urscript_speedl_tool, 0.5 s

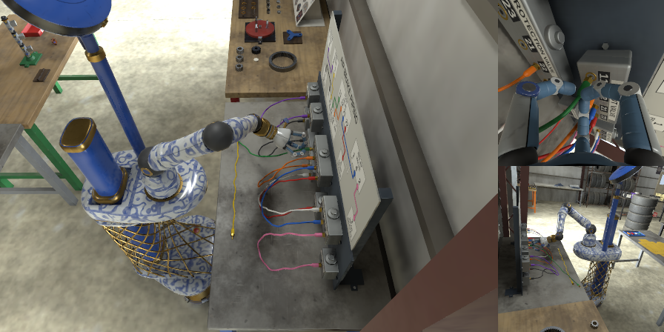R 203 1098 887, 87 44 -21, 21 -74 -65, 12, tips 0 -17 133, 8 4 126, -11 12 134. Base. Camera 1305, -2 81 59, 100 3 0

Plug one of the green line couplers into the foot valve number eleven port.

speedl(in_tool([-0.003, -0.003, -0.004, -0.01, 0.01, 0.00]), a=5)
rq_move(228)
set_thumb([0.000, 0.009, 0.000])
set_index([0.005, 0.004, 0.012])
set_middle([0.001, -0.010, -0.002])
set_base([0.000, 0.000, 0.000])
